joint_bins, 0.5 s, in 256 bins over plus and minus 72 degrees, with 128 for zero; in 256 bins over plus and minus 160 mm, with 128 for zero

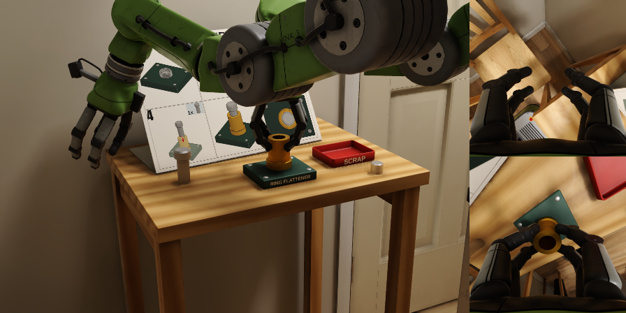R joints -24 14 32 60 49 -133 -162, 529 -1 75, 0 0 -100, -58 -81 0, 22, tips 19 -19 146, 18 19 146, -18 18 146, -18 -20 146. L joints 11 -19 75 47 135 99 -84, 553 359 117, 28 32 -91, 75 -66 0, 50, tips 18 33 147, 18 -33 147, -18 -33 147, -18 33 147. Torso joints 733. Base. Camera -423 559 448, 85 -41 -34, -44 -90 -3

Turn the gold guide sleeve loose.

128 127 132 124 128 129 151 58 129 115 133 127 149 137 127 148 136 127 108 136 128 128 128 128 128 128 128 101 128 128 128 128 128 128 128 128 128 128 128 128 128 128 128 128
